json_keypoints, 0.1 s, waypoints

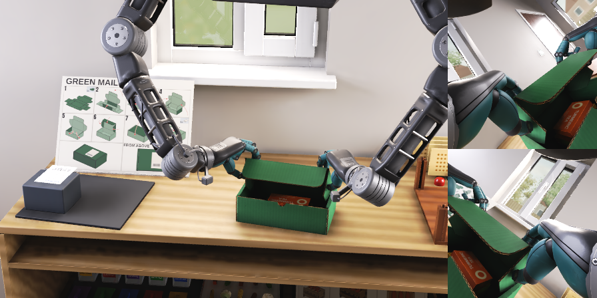R -57 -160 141, 58 39 -71, 57 43 70, 38, tips 14 20 125, 24 74 125, 6 73 125, -10 40 66. L -64 48 141, 60 -38 -70, -57 42 -71, 39, tips 14 -20 125, 23 -74 125, 6 -73 125, -10 -41 66. Base. Camera -1631 -410 867, 88 30 -38, 32 -95 1
{"right": {"points": [-126.8, -206.2, 226.5, -73.2, -172.2, 120.5, -40.1, -147.0, 161.4], "thumb": [13.9, 20.2, 124.9], "index": [24.0, 74.0, 125.4], "middle": [5.9, 73.2, 125.1], "ring": [-10.2, 40.0, 66.0]}, "left": {"points": [-135.6, 93.4, 225.3, -80.3, 59.7, 120.0, -47.0, 35.3, 161.8], "thumb": [14.1, -19.7, 124.7], "index": [23.0, -73.6, 125.1], "middle": [6.4, -73.5, 125.3], "ring": [-9.9, -40.6, 65.7]}, "base": [0.0, 0.0, 0.000]}

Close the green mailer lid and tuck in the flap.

{"right": {"points": [-153.9, -206.0, 189.9, -80.4, -171.2, 97.4, -56.8, -147.0, 142.3], "thumb": [16.1, 22.2, 124.7], "index": [24.1, 73.0, 125.3], "ring": [-10.2, 40.0, 65.4]}, "left": {"points": [-163.1, 93.6, 189.3, -88.0, 59.7, 97.5, -64.3, 36.2, 143.0], "thumb": [17.1, -20.7, 124.7], "index": [23.9, -71.3, 125.6], "ring": [-9.9, -41.0, 65.6]}, "base": [0.1, -0.1, 0.000]}
